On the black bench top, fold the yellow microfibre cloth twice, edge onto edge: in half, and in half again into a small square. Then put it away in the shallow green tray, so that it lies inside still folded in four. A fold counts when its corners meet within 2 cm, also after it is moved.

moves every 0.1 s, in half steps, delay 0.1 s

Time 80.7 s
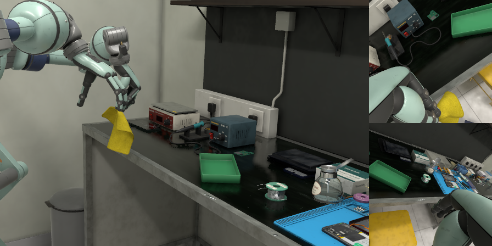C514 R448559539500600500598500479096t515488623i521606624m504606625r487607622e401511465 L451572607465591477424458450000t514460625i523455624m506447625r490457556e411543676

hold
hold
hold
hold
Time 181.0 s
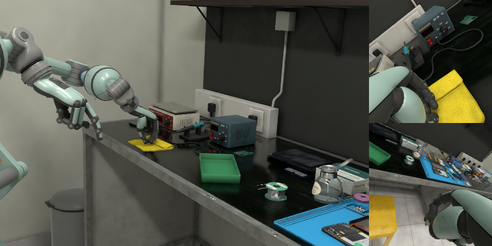C514 R438568490500600500599500488000t533578594i529609621m505540564r490538559e364529425 L471609636502600503419503441006t516462623i523441625m506441624r490459566e395558685

L499502503m500498501
hold
Lt500503501i500499501
Lt500503501i500499501
Lt500503501m500499500
L496500502t500503501
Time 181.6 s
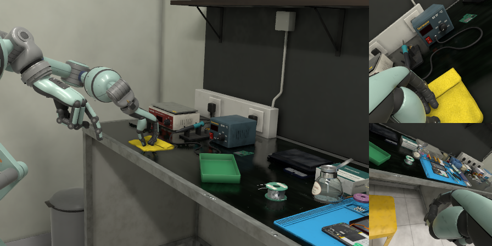C514 R438568490500600500599500488000t533578594i529609621m505540564r490538559e364529425 L471610636502600503419503441013t515467624i523439625m506439625r490460566e395558685

hold
L496504502t500503501i501498500m500498501
hold
L498504501
hold
Lt500504501
Li500498501
Lt500507501i500495501m500495501
Lt500512500i499491500m500491500
Lt500517500i499486500m500486500
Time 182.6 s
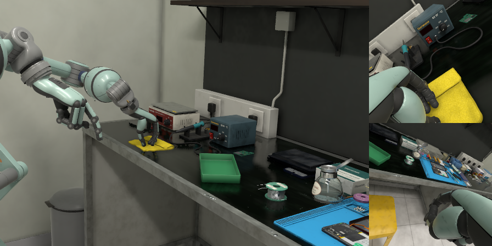C514 R438568490500600500599500488000t533578594i529609621m505540564r490538559e364529425 L472610636503600502419503441015t515467624i524437625m506437625r490460566e395558685

Lt500522499i499482499m500483499
Lt500524499i500481499m499482499
Lt501525498i500481498m499482499
Lt501523497i500483498m500485499
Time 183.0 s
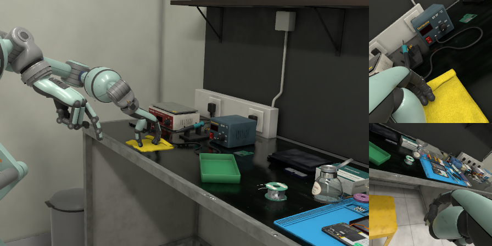C514 R438568490500600500599500488000t533578594i529609621m505540564r490538559e364529425 L472610636502600502419503441056t515488623i523417624m506417624r490460566e395558685

Lt501520497i500491500m500492500
L496502502499500498500t500512499i501501502m501499502
Lt500494503i501511502m500504501r500499499
Lt500474503i500516501m500511500r500499498
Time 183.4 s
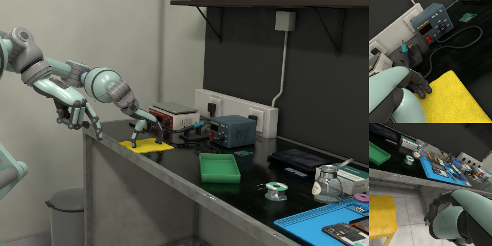C514 R438568490500600500599500488000t533578594i529609621m505540564r490538559e364529425 L472610636503600502419504441085t516508622i523408625m506408625r490460566e394558685

Lt501458499i499521499m500517498r500500497
Lt502454494i499520498m500518497r500500497
Lt502470494i499516498m500515498r500500497
Lt501490497i500511498m500511499r500500497
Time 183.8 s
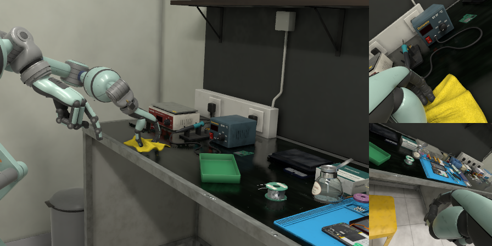C514 R438568490500600500599500488000t533578594i529609621m505540564r490538559e364529425 L471610636503600502419503441019t517464621i523432624m506427622r490460563e394558685

L498500501500500500500t499505502i500506500m500506501r500500497
Lt499508503r500500497
L501500502t499507503i500502501m500500502r500499497
L502500504t499505502
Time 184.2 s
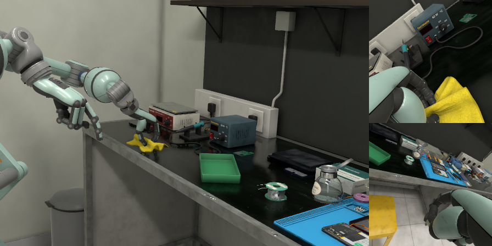C514 R438567490500600500599500488000t533578594i529609621m505540564r490538559e364529425 L472610636503600502419504441014t516466622i523439624m506435623r490459559e394558685

L502500504t499504501m500500501r500499499
Lt500504501i501500501r500499501
L501502502r500500502
L501502502t500503501r500501503
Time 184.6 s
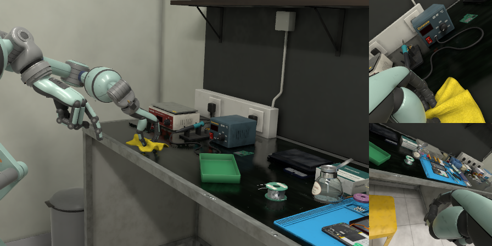C514 R438568490500600500599500488000t533578594i529609621m505540564r490538559e364529425 L472610637503600502420503441017t516469623i523440625m506436624r490458558e394558685

L501502502498500501500m500500501r500501503
L501502502r500501503
L502502504t500502501
Lr500500502
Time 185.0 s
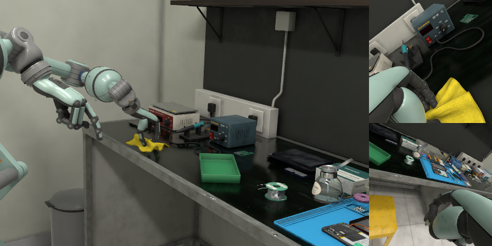C514 R438568490500600500599500488000t533578594i529609621m505540564r490538559e364529425 L473610637502600501420503441018t515471623i524440625m506436625r490459562e394558685

L499504503501500502500
L500504504
L502504504r500500501
hold
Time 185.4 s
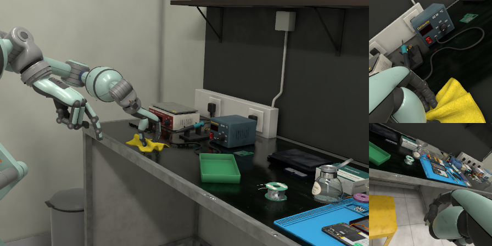C514 R438568490500600500599500488000t533578594i529609621m505540564r490538559e364529425 L473610637502600502419502441019t515472624i524440625m506436625r490459563e395558685

L501504502
L500504504
L502504504498500501500
hold
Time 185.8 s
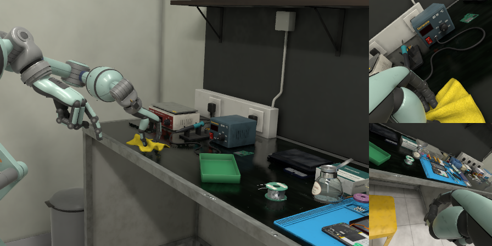C514 R438568490500600500599500488000t533578594i529609621m505540564r490538559e364529425 L474610638502600501419502441019t515472624i524440625m506436625r490459564e395558685

hold
Lr500500501
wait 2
Lt500502501i500497501m500497501
L496502502t500514502i501483503m501484502
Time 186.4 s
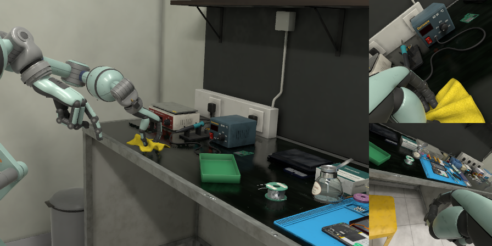C514 R438567490500600500599500488000t533578594i529609621m505540564r490538559e364529425 L474610638501600501419502441020t515473624i524440625m506436625r490459565e395558685

Lt500527501i501468502m500471502r500500501
Lt500530499i500467499m500471500
Lt501525497i499472496m500476497
Lt501517497i499482496m500484497
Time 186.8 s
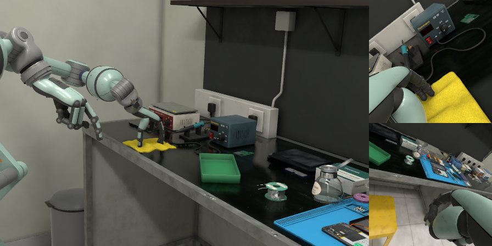C514 R438568490500600500599500488000t533578594i529609621m505540564r490538559e364529425 L474610638501600501419502441083t515502625i524404626m506404626r490459566e395558685

Lt501511498i499489497m500489498
Li500499500
L498500501t501503499i500506502m500497500
Lt500490502i500510503m500506501
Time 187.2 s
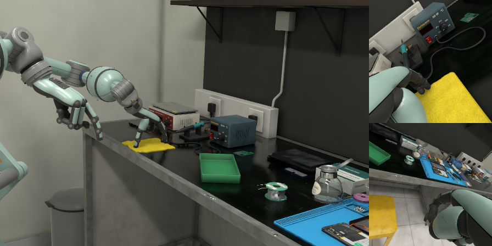C514 R438568490500600500599500488000t533578594i529609621m505540564r490538559e364529425 L474610638501600501419501441096t515512623i523397624m506395624r490459566e395558685

L498498501t500476504i500513503m500513502r500500497
Lt501465503i500517502m500518501
Lt501472501r500500497
Lt501488499i500505500m500505500r500500497
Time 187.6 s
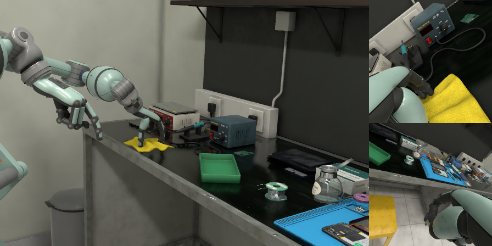C514 R438567490500600500599500488000t533578594i529609621m505540564r490538559e364529425 L474609638501600501419501441054t515482627i523414627m506412625r490459563e395558685

Lt500494497i500511498m500508499
Lt500494497i500513498m500513499r500500497
Lt500496498i500509498m500510499r500499497
Lt500499499i500504499m500506500
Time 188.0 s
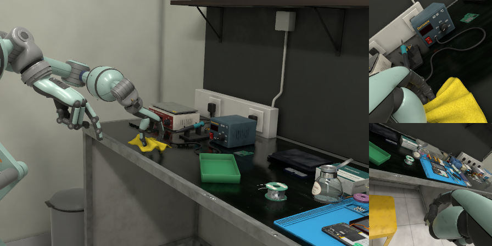C514 R438568490500600500599500488000t533578594i529609621m505540564r490538559e364529425 L474610638501600501419501441035t516475624i523426625m506424624r490459559e395558685

Lt500501500
Lt500502501r500500501
Lt500503501r500500502
Lr500501503
Li500501501r500501503
hold
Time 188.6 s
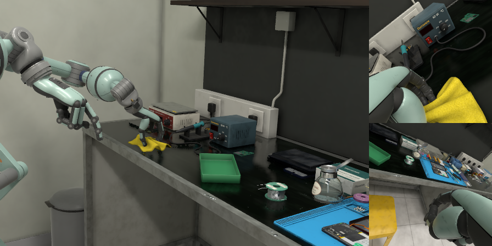C514 R438568490500600500599500488000t533578594i529609621m505540564r490538559e364529425 L474610638501600501419501441035t516477624i523428625m506426624r490459562e395558685

Lr500500502
L496500502m500501501
L496498502r500500502
hold
Lm500501500
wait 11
Lt499500500
L498500501
hold
Li500501500
hold
hold
L498500501i501500500
Lt500509502i501491502m500492501r500500501
Lt500523502i501477502m500478502
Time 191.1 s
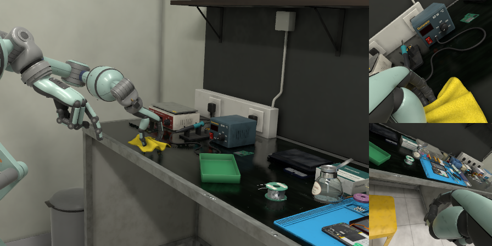C514 R438568490500600500599500488000t533578594i529609621m505540564r490538559e364529425 L474610638501600501419501441035t515478624i524429626m506427625r490459564e395558685

Lt500529500i500474500m500472500r500500502
Lt501525497i499477497m500476498
Lt501517495i499484495m500484497
Lt501511496i499489496m500490498
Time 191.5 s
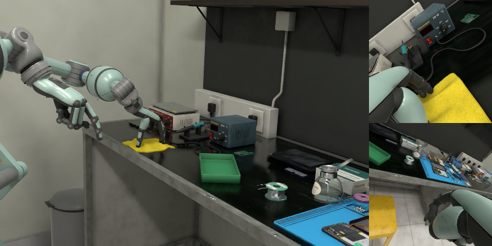C514 R438568490500600500599500488000t533578594i529609621m505540564r490538559e364529425 L474610638501600501419501441095t515508624i524399626m506397625r490459566e395558685

Li500498500
Lt499500500i500503501
Lt499495502i500505502m500504501
Lm500506501
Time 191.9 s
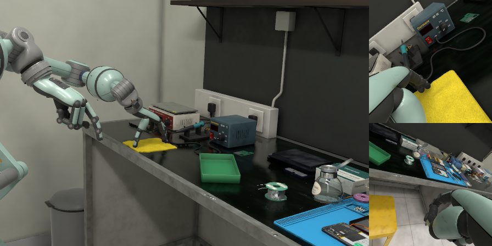C514 R438568490500600500599500488000t533578594i529609621m505540564r490538559e364529425 L474610638501600501419501441096t515515622i523396625m506390624r490459566e395558685

Lt500496502
Li501500500
Lm500502501
L498496501t500497501i500501500m500503501
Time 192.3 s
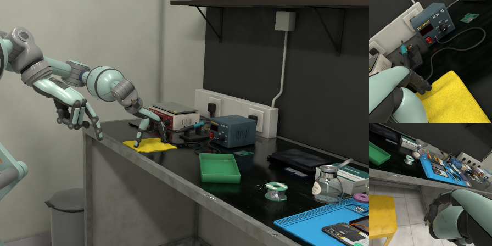C514 R438568490500600500599500488000t533578594i529609621m505540564r490538559e364529425 L474610638501600501419502441096t515511624i524397625m506396625r490459566e395558685

L496478502t500492502i500504501m500506501r500500498
L493458499t500491502i500504501m500506500r500500497e517492493
L481448491500504500500t500502499i500498499m500498499r500501500
L471452482498506501500i500497499
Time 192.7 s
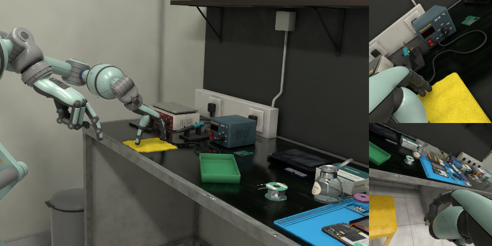C514 R438568490500600500599500488000t533578594i529609621m505540564r490538559e364529425 L474604638501600501419502441086t515502626i524400626m506402626r490459564e395555686

L466458480499508503500r500500502
L470468484499506503500m500498500
L483482490
Lt500501500
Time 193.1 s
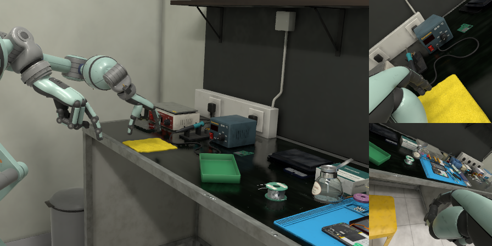C514 R438567490500600500599500488000t533578594i529609621m505540564r490538559e364529425 L467597634500600500416500445096t515509624i524397625m506397625r490460566e394552687

hold
hold
L499500503500502500500t500495501i500503501m500502501
L499502503t500492500i500507500m500506500
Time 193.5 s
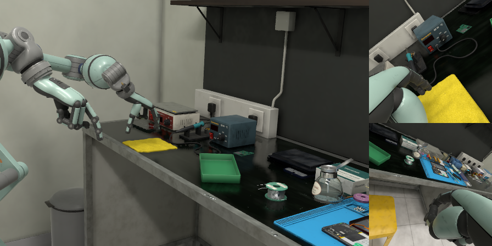C514 R438568490500600500599500488000t533578594i529609621m505540564r490538559e364529425 L467596633500600500416500445096t515510624i524397625m506396625r490460566e394552687

L502506504499502498500t500489500i500510500m500509500
L502506506499502498500t500490500i500510500m500511500
L502506506t500490500i500509500m500511500
L502506504502502499500t500489500i500510500m500511500
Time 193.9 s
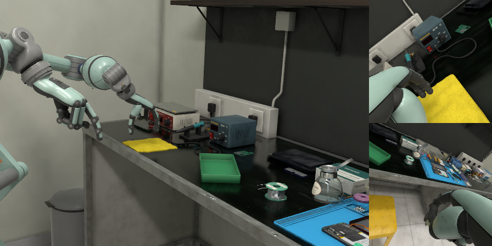C514 R438568490500600500599500488000t533578594i529609621m505540564r490538559e364529425 L468598634500600500416500446074t515497624i524409626m506408625r490460566e394552687

L503506503502504499500t500489500i500511500m500510500
L503504503t500496500i500505500m500510500
L502506506499502498500t500497500i500504500m500505500
L502506504499504498500t500497500i500504500m500504500
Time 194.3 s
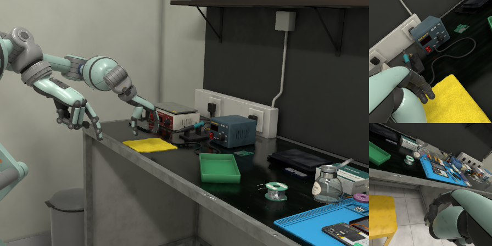C514 R438568490500600500599500488000t533578594i529609621m505540564r490538559e364529425 L469599634501600501415501448052t515487624i524420626m506421625r490460566e393553687

L502506504
L502506504t501490499i500505499m500506499r500500499
L502508504t500500501i500501500m500501500
L502508504t500501500i500499500m500499500
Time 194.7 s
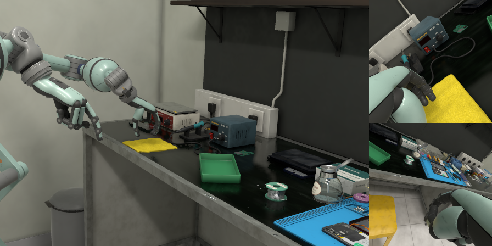C514 R438568490500600500599500488000t533578594i529609621m505540564r490538559e364529425 L470601635501600501414501449040t515480624i524425625m506425625r490460566e393553688

L502508504
L502508504r500500501
L502510504
L502510504
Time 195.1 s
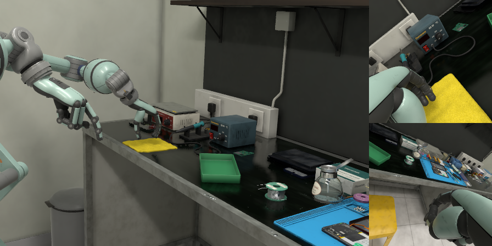C514 R438568490500600500599500488000t533578594i529609621m505540564r490538559e364529425 L471603636501600501414501449045t515483624i524423625m506423625r490460566e393554687

L502508504
L502506504
hold
hold
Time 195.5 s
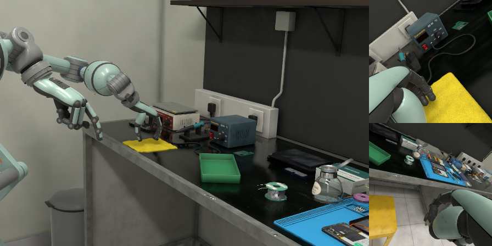C514 R438568490500600500599500488000t533578594i529609621m505540564r490538559e364529425 L472605636501600501414501449045t515483624i524423625m506423625r490460566e393554687

L498498501
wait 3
L498502501
L498506501
L499510503
L499514503
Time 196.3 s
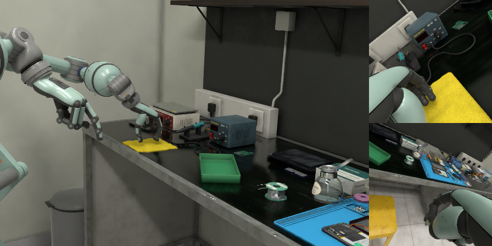C514 R438568490500600500599500488000t533578594i529609621m505540564r490538559e364529425 L472606636501600501414501449045t515483624i524423625m506423625r490460566e393555687

L499516503
L499516503
L499512503
L498508501
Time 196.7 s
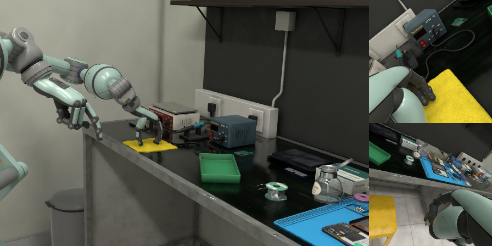C514 R438568490500600500599500488000t533578594i529609621m505540564r490538559e364529425 L473609637501600501414501449045t515483624i524423625m506423625r490460566e393556687

hold
hold
hold
Lt500496500i500503500m500503500
Lt500495500i500505500m500504500
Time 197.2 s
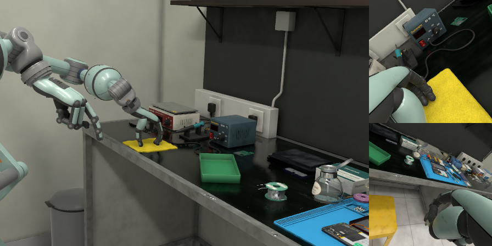C514 R438568490500600500599500488000t533578594i529609621m505540564r490538559e364529425 L473610637501600501414502449044t515483624i524424625m506424625r490460566e393556687

Lm500504500
Lt500496500i500505500m500504500
Lt500496500i500505500m500504500
Li500505500m500504500
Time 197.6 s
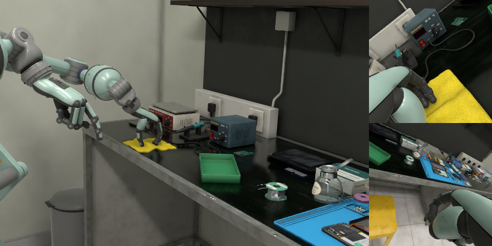C514 R438568490500600500599500488000t533578594i529609621m505540564r490538559e364529425 L473610637501600501414502449034t515479624i524430625m506429625r490460566e393556687

Lt500496500i500505500m500504500
Lt501496500i500505500m500504500
Lt501496500i500505500m500504500
Lt500496500i500505500m500504500
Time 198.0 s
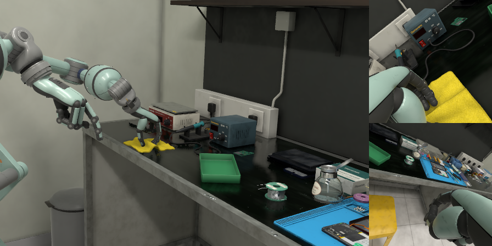C514 R438568490500600500599500488000t533578594i529609621m505540564r490538559e364529425 L473610637502600501414502449024t515475624i524436625m506435625r490460566e393556687

Lt500496500i500505500m500504500
Lt500496500i500505500m500504500
Lt500496500i500505500m500504501
Lt500496500i500505500m500504501
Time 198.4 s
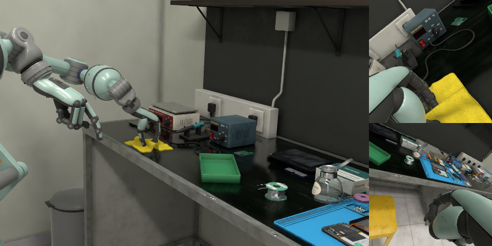C514 R438568490500600500599500488000t533578594i529609621m505540564r490538559e364529425 L473610637502600501414502449015t515470624i524442625m506440625r490460566e393556687

Lt500496500i500505500m500504500
Lt500496500i500505500m500505500
Lt500495500i500505500m500505500
Lt500495500i500505499m500505500
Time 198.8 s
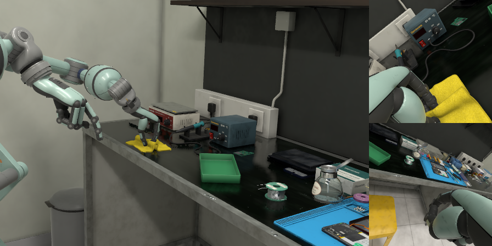C514 R438568490500600500599500488000t533578594i529609621m505540564r490538559e364529425 L473610637502600501414502449005t514467624i524448626m506446625r490460566e393556687

Lt501494500i500505499m500505500
Lt501495500m500505500
Lt501498499m500506499
Lt501490498i498504499m499504498r500500499
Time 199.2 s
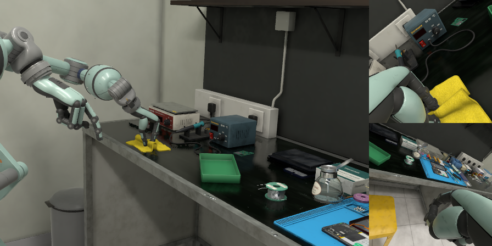C514 R438568490500600500599500488000t533578594i529609621m505540564r490538559e364529425 L473609637502600501414502449002t515467625i525451626m507449626r490460566e393556687

Lt501484495i497507497m499506496r500500497
Lt502479494i497508497m499508496
Lm499508496r500500497
Lr500500497
Li497508497r500500497
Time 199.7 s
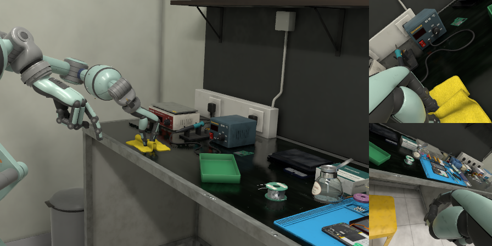C514 R438568490500600500599500488000t533578594i529609621m505540564r490538559e364529425 L473609637501600501414502449000t514465625i524451625m506449626r490460563e393556687

Lr500500497
L496502502r500499497
L496496502
L496484502500498500500r500499497
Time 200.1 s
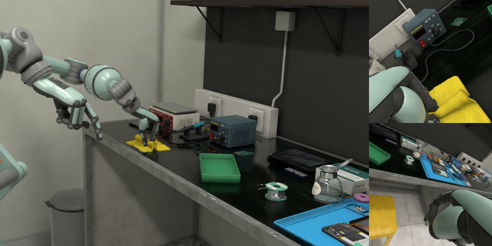C514 R438568490500600500599500488000t533578594i529609621m505540564r490538559e364529425 L473609637501600501414501449000t514465625i523451625m506449626r490459559e393556687

L496468500499496503500
L495454498499494503500r500499498
L493448499497496503500
L490446496496496506500r500499499
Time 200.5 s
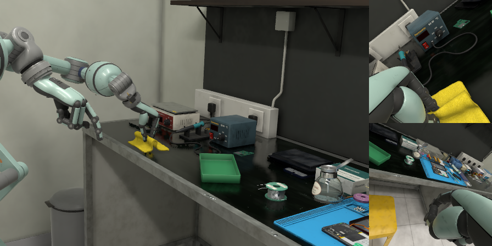C514 R438568490500600500599500488000t533578594i529609621m505540564r490538559e364529425 L472603636500600500415500447000t514465625i523451625m506449626r490458556e394554687

L486446493495496509500
L478452488492498512500e524494486
L472456484491500515500e522494486
L472466484491500515500e524498484
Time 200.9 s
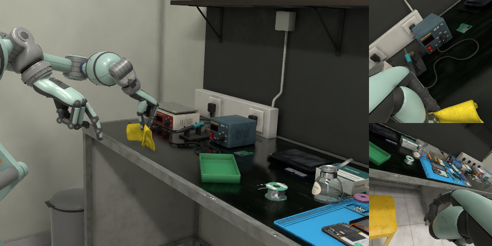C514 R438568490500600500599500488000t533578594i529609621m505540564r490538559e364529425 L469592634493600495417491446000t514465626i523451625m506449626r490457555e395551687

L477476486492500512500
L484488494
L493494499497500503500
hold
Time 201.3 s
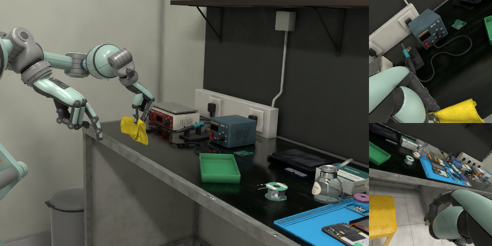C514 R438568490500600500599500488000t533578594i529609621m505540564r490538559e364529425 L465588631486599491417483446000t514465626i523451625m506449626r490457555e396549687

L498498501
hold
hold
L496498502
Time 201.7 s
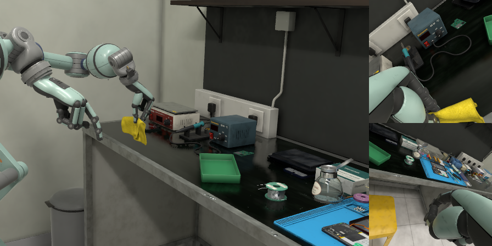C514 R438568490500600500599500488000t533578594i529609621m505540564r490538559e364529425 L465588631485598490418482446000t514465626i523451625m506449626r490457555e396549686

hold
hold
hold
hold
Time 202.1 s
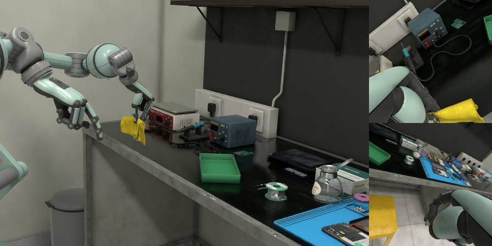C514 R438568490500600500599500488000t533578594i529609621m505540564r490538559e364529425 L465588631485598490418482446000t514465626i523451625m506449626r490457555e396549687

hold
hold
hold
hold
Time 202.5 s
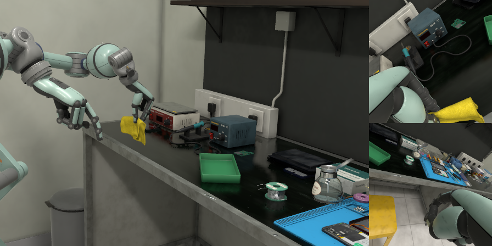C514 R438568490500600500599500488000t533578594i529609621m505540564r490538559e364529425 L465588631485598490418482446000t514465626i523451625m506449626r490457555e396549687

hold
hold
hold
hold
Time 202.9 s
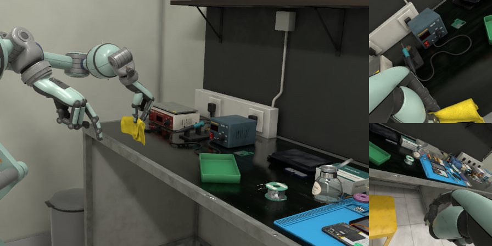C514 R438568490500600500599500488000t533578594i529609621m505540564r490538559e364529425 L465588631485598490418482446000t514465626i523451625m506449626r490457555e396549687

L490498496498500501500
L478498489497500503500
L463500479495500509500
L451500471491498515500
L445502466490500517500t503480493m500508496
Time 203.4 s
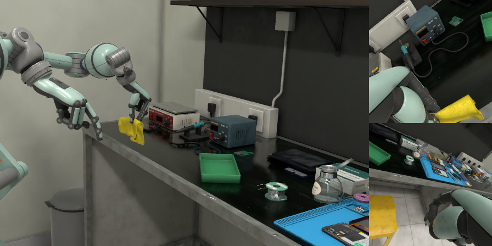C514 R438568490500600500599500488000t533578594i529609621m505540564r490538559e364529425 L459588628481597488419477447000t514465626i523451625m506449626r490457555e396550687

L446508468490500517500
L455522475489500515500
L466536481489500515500
L481548491490500513500
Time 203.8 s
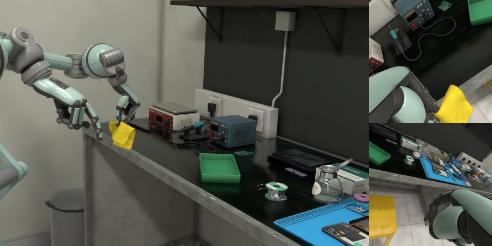C514 R438568490500600500599500488000t533578594i529609621m505540564r490538559e364529425 L449592621470593480422464449000t514465626i523451625m507449626r490457555e395551687

L492556497493500509500
L502554504
L508546508
L516532513
